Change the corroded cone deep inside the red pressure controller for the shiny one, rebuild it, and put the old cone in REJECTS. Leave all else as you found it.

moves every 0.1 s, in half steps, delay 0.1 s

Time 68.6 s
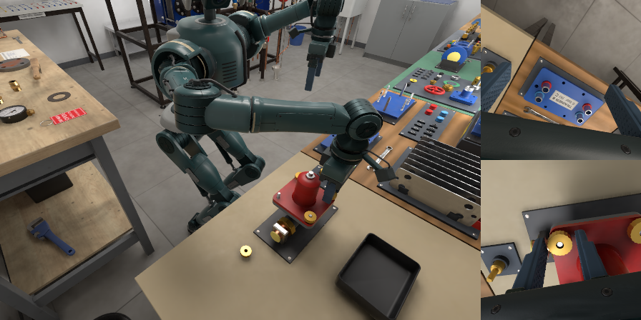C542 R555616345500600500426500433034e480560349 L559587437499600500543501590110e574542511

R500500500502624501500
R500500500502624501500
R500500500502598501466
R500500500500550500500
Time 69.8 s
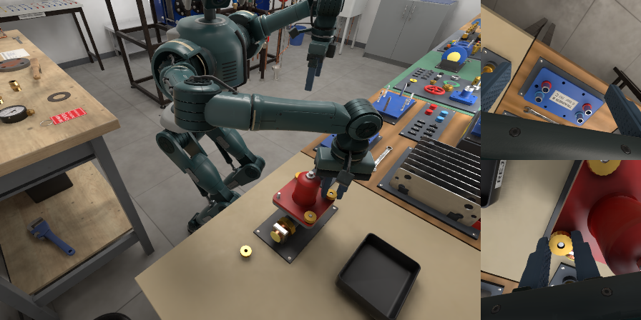C542 R555616345500600501400500494025e480558350 L559587437499600500543501590110e574542511

R500500500498374499500
R500500500498374499500
R498500499498376499500
R498500499499374497500e496500499
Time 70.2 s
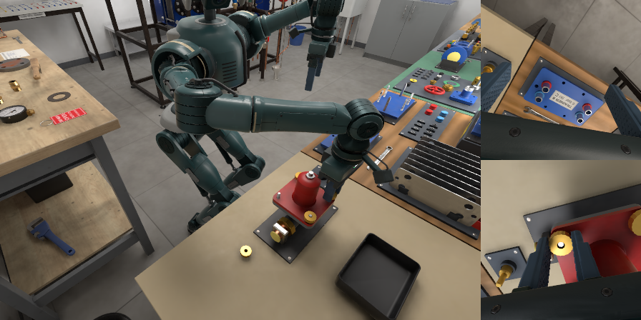C542 R555616345500600501434500425025e480560350 L559587437499600500543501590110e574542511

R498500499499374497500
R498500499498374499500
R498500499498374499500
R498500499496374499500
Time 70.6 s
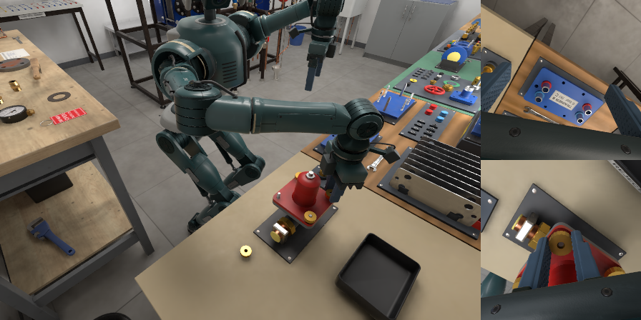C542 R555616345500600501518501402025e480560349 L559587437499600500543501590110e574542511

R498500499496374499500
R499500497496376499500
R499500497498374499500e500500500
R499500497496374499500
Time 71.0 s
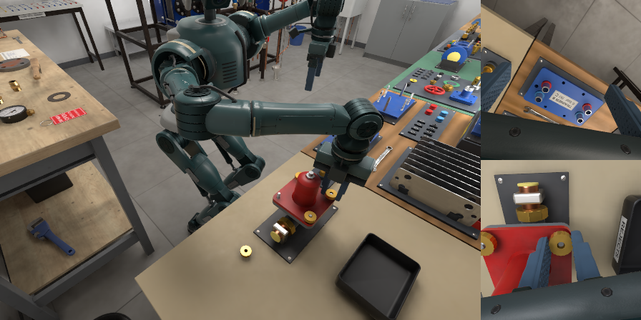C542 R555616345500600501588500452025e480562349 L559587437499600500543501590110e574542511

R499498497497374497500
R499498497499374497500
R499498497499376497500
R501496498497376497500
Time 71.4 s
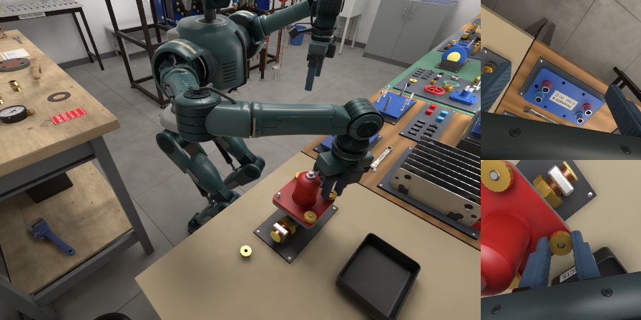C542 R555616345500600501592500539025e480563349 L559587437499600500543501590110e574542511

R501494498497374497500e498496499
R501492498497372497500
R501490498498400499500
R501496498498450499500
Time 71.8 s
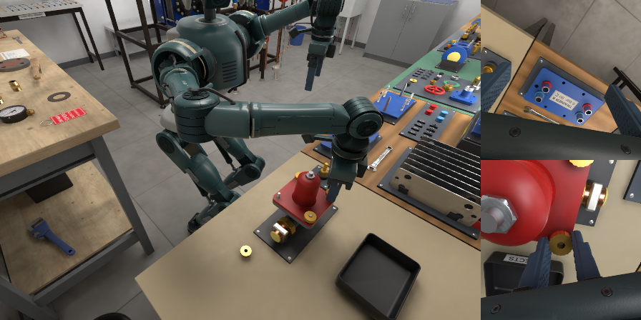C542 R555615345501600500522499598025e480564349 L559587437499600500543501590110e574542511

hold
R500500500
R500500500500500500500
hold
hold
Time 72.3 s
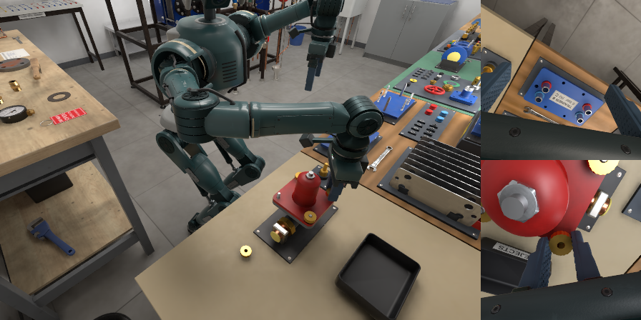C542 R555615345501600500515500599025e480564349 L559587437499600500543501590110e574542511

R503480499500528500500
R505462498500558500500
R521464495500586500500
R536486495502602501500
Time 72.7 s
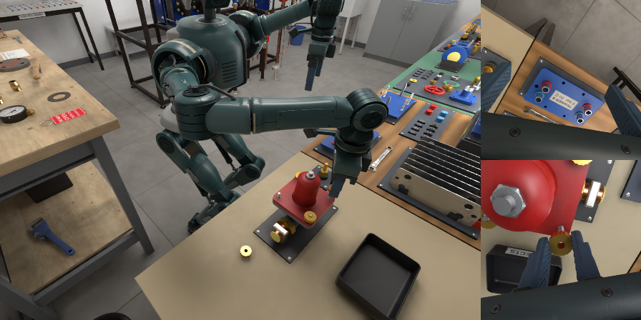C542 R556610344501600500541500591025e480562349 L559587437499600500543501590110e574542511

R547512495502610501500e548496521
R545532494502610501500e548502521
R543540494500610500500
R539544494500612500500
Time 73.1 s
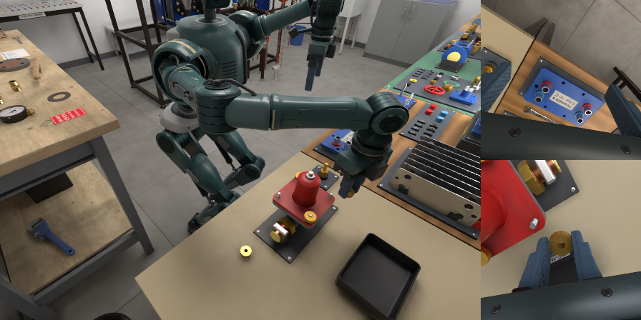C542 R565613343500600501593500536025e490561353 L559587437499600500543501590110e574542511

R536548495500612500500
R532550495501610498500
R527552496501610498500
R523554496500610500500
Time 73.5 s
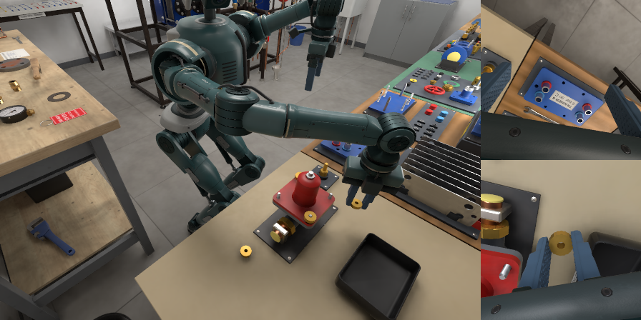C542 R572623342500600500591500458025e498566357 L559587437499600500543501590110e574542511

R516556498502610501500
R513558499503610499500
R507554498501610498500
R504548500500608500500
